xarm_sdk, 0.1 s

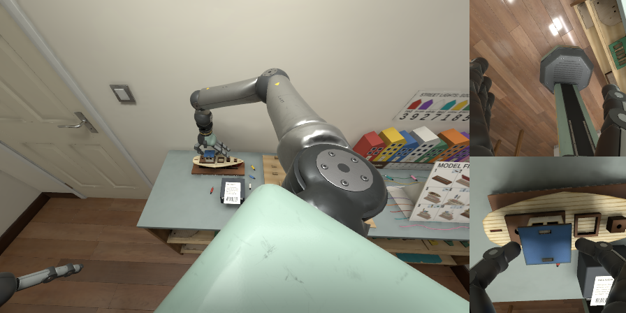R 565 -416 143, 1 1 -100, -80 -60 -1, 61, tips 0 -40 138, 23 102 130, 0 39 139, -23 100 131. L 432 222 303, 0 0 -100, 0 -100 0, 126, tips 0 76 145, 23 -74 147, 0 -74 147, -23 -74 147. Base. Head -51 49. Camera 105 -62 767, 41 -51 -75, -78 -63 0
right.set_servo_cartesian([565.3, -416.0, 142.7, -179.6, 0.1, -53.3])
right.set_gripper_position(414)
right.move_thumb(0.0, -40.4, 138.3)
right.move_index(23.0, 101.5, 130.2)
right.move_middle(0.0, 38.8, 139.4)
right.move_ring(-23.0, 100.0, 131.1)
left.set_servo_cartesian([431.8, 222.2, 302.8, -180.0, 0.1, 0.1])
left.set_gripper_position(850)
left.move_thumb(0.0, 75.7, 144.9)
left.move_index(23.0, -74.0, 146.5)
left.move_middle(0.0, -74.0, 146.5)
left.move_ring(-23.0, -74.0, 146.5)
base.move(0.0, 0.0, 0.0)
head.move(-50.9, 48.7)

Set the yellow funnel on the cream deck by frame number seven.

right.set_servo_cartesian([565.3, -415.5, 151.4, -179.5, 0.0, -53.3])
right.set_gripper_position(409)
right.move_thumb(0.0, -40.0, 136.9)
right.move_index(23.0, 102.4, 129.1)
right.move_middle(0.0, 39.0, 139.1)
right.move_ring(-23.0, 102.2, 129.6)
left.set_servo_cartesian([432.0, 222.3, 302.7, -180.0, 0.2, 0.1])
base.move(0.1, 0.0, 0.0)
head.move(-50.8, 48.7)
